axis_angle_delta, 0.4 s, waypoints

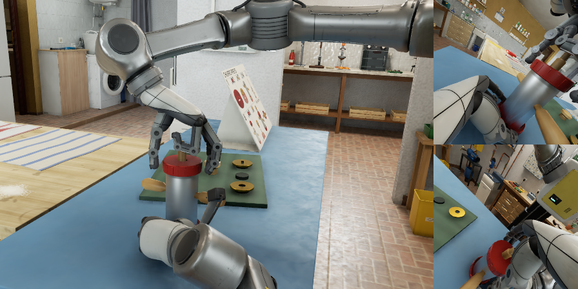R 589 -136 151, 0 2 -100, -99 -14 -1, 84, tips 10 0 134, 26 101 135, 7 101 136, -11 44 71. L 591 -122 26, -3 -92 -39, -100 1 4, 45, tips 12 -8 134, 17 -90 136, 7 -48 67, -11 -47 60. Base. Camera 395 511 381, 19 -94 -27, -98 -21 4

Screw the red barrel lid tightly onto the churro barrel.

right position: -0.1 -0.1 0.2; rotation: -0.01 -0.01 1.00 49.1; gripper: 8.5; thumb: 0.0 0.0 0.0; index: 0.0 0.0 0.0; middle: 0.0 0.0 0.0; ring: 0.0 0.0 0.0
left position: 0.0 0.1 0.0; rotation: -0.42 0.75 0.51 0.1; gripper: 3.0; thumb: 0.1 -2.3 -0.2; index: 0.1 2.2 -0.3; middle: 0.0 0.0 0.0; ring: 0.0 0.1 0.0
base: 0.0 0.0 0.0
